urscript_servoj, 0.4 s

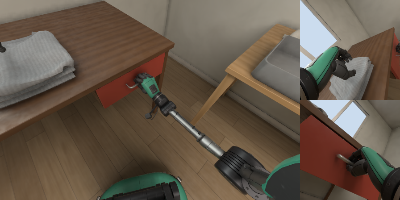R joints 26 17 -31 71 4 31 17, 634 -61 695, 79 47 -40, 34 21 92, 0, tips 15 40 122, 21 54 124, 3 55 124, -13 57 121, -29 59 110. L joints 9 45 30 139 63 -67 4, 491 282 984, 50 -18 -85, -80 29 -53, 35, tips 15 -22 125, 21 -72 125, 4 -72 125, -12 -73 121, -28 -74 109. Torso joints 157. Base. Head -12 42. Camera 182 -17 1184, 54 -15 -82, -20 -98 5
servoj([0.4567, 0.2999, -0.5340, 1.2327, 0.0742, 0.5422, 0.2993]) # right
rq_move(255) # right
set_thumb([0.015, 0.040, 0.122]) # right
set_index([0.021, 0.054, 0.124]) # right
set_middle([0.003, 0.055, 0.124]) # right
set_ring([-0.013, 0.057, 0.121]) # right
set_little([-0.029, 0.059, 0.110]) # right
servoj([0.1627, 0.7925, 0.5184, 2.4188, 1.1016, -1.1626, 0.0719]) # left
rq_move(161) # left
set_thumb([0.015, -0.022, 0.125]) # left
set_index([0.021, -0.072, 0.125]) # left
set_middle([0.004, -0.072, 0.125]) # left
set_ring([-0.012, -0.073, 0.121]) # left
set_little([-0.028, -0.074, 0.109]) # left
set_torso([0.157])
set_base([0.000, 0.000, 0.0000])
set_head([-0.2079, 0.7339])

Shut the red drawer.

servoj([0.4550, 0.3003, -0.5336, 1.2358, 0.0744, 0.5333, 0.2981]) # right
rq_move(186) # right
set_thumb([0.015, 0.028, 0.124]) # right
set_index([0.021, 0.070, 0.126]) # right
set_middle([0.004, 0.069, 0.126]) # right
set_ring([-0.013, 0.065, 0.121]) # right
set_little([-0.027, 0.067, 0.110]) # right
servoj([0.1629, 0.7925, 0.5183, 2.4170, 1.1024, -1.1620, 0.0706]) # left
rq_move(160) # left
set_thumb([0.015, -0.021, 0.125]) # left
set_index([0.021, -0.073, 0.126]) # left
set_middle([0.004, -0.072, 0.126]) # left
